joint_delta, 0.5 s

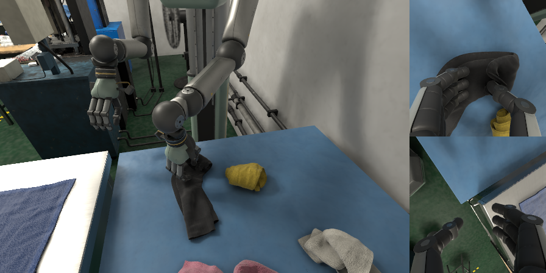R joints 1 2 -14 110 -9 -88 15, 525 -126 981, 37 6 -93, 92 14 37, 50, tips 0 -35 145, 23 32 146, 0 33 147, -23 33 146. L joints 23 -4 -7 65 -7 -102 -7, 536 158 877, -24 4 -97, -90 36 24, 31, tips 0 25 145, 23 -23 147, 0 -23 146, -23 -23 147. Torso joints 936. Base. Camera 959 381 1378, -73 -28 -62, -34 94 -2

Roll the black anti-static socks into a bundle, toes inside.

R500500500500500500500501t500499500i500501500m500500500r500500500 L504493506560499435498500t500500500i500500500m500499500r500500500 B500500500
